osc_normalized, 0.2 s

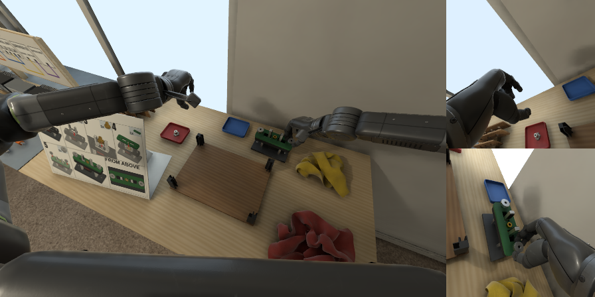R 471 -242 97, 0 0 -100, 93 37 0, 18, tips 15 30 124, 24 63 126, 6 63 126, -10 40 59, -21 40 53. L 516 129 252, 35 -6 -93, -91 21 -36, 26, tips 15 -18 125, 15 -75 126, 6 -43 74, -10 -40 66, -21 -39 60. Base. Head 2 55. Camera 70 2 624, 56 2 -83, 4 -100 0

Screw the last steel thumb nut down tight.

[0.000, 0.000, 0.000, 0.000, 0.001, -0.015, 0.94, 0.000, 0.008, -0.001, 0.001, -0.007, -0.002, 0.000, 0.000, 0.000, 0.000, 0.000, 0.000, -0.002, 0.004, -0.006, 0.000, 0.000, 0.000, 0.000, 0.000, 0.000, 0.46, 0.000, 0.000, 0.000, 0.000, 0.000, 0.000, 0.000, 0.000, 0.000, 0.000, 0.000, 0.000, 0.000, 0.000, 0.000, 0.000, 0.000, 0.000, 0.000, 0.000]
